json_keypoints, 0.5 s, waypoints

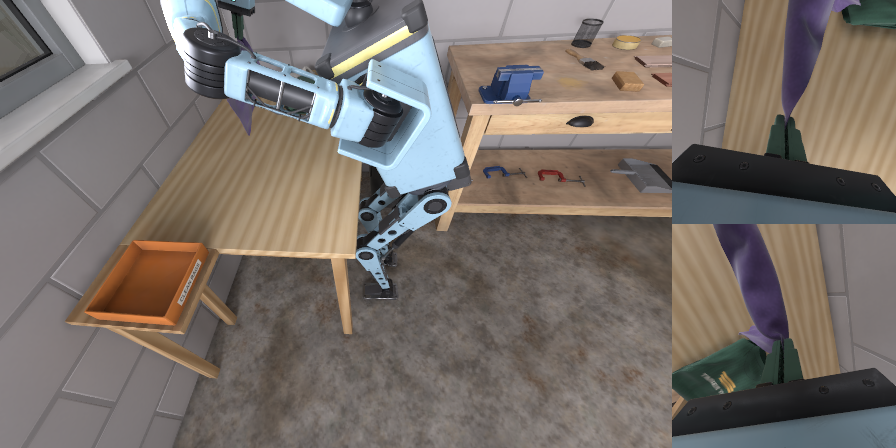R 563 -294 1161, 26 -1 -96, 96 -8 26, 3. L 560 -40 1126, 23 -27 -93, -97 -2 -23, 2. Base. Camera 49 820 1481, 14 -62 -77, -99 -12 -8
{"right": {"points": [530.9, -293.8, 1276.8, 551.4, -293.5, 1158.0, 573.9, -295.4, 1164.2]}, "left": {"points": [533.0, -7.5, 1238.1, 549.5, -40.6, 1123.4, 570.8, -40.3, 1128.5]}, "base": [0.0, 0.0, 0.000]}

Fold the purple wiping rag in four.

{"right": {"points": [528.6, -298.9, 1263.3, 546.1, -298.5, 1143.9, 571.3, -298.4, 1150.4]}, "left": {"points": [527.1, -23.8, 1266.2, 548.5, -41.0, 1148.9, 567.9, -40.9, 1154.2]}, "base": [-0.2, -0.2, 0.000]}
